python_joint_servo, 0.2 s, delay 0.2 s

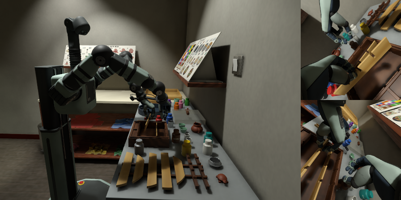R joints 134 16 18 88 -10 -31 -57, 571 -106 951, 0 0 -100, 47 88 0, 13, tips 13 26 104, 20 52 105, 5 53 105, -9 34 56. L joints 127 1 59 104 54 3 9, 483 -35 916, -9 -5 -99, -99 8 9, 1, tips 14 -37 103, 18 -49 104, 4 -50 105, -8 -34 56. Torso joints 669. Base. Camera 523 -1041 1282, -3 97 -25, 100 3 1
right.servo_j([2.338, 0.273, 0.317, 1.532, -0.180, -0.538, -1.002])
right.gripper.move(0.013)
right.move_thumb(0.013, 0.026, 0.104)
right.move_index(0.020, 0.052, 0.105)
right.move_middle(0.005, 0.053, 0.105)
right.move_ring(-0.009, 0.034, 0.056)
left.servo_j([2.220, 0.010, 1.034, 1.812, 0.946, 0.049, 0.160])
left.gripper.move(0.001)
left.move_thumb(0.014, -0.037, 0.103)
left.move_index(0.018, -0.049, 0.104)
left.move_middle(0.004, -0.050, 0.105)
left.move_ring(-0.008, -0.034, 0.056)
torso.move(0.669)
base.move(0.000, 0.000, 0.000)

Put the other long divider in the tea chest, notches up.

right.servo_j([2.306, 0.285, 0.319, 1.477, -0.218, -0.611, -1.039])
right.move_thumb(0.013, 0.027, 0.104)
right.move_ring(-0.009, 0.034, 0.055)
left.servo_j([2.202, -0.038, 1.039, 1.782, 0.956, 0.051, 0.201])
left.gripper.move(0.000)
left.move_thumb(0.015, -0.046, 0.099)
left.move_index(0.018, -0.042, 0.101)
left.move_middle(0.004, -0.047, 0.104)
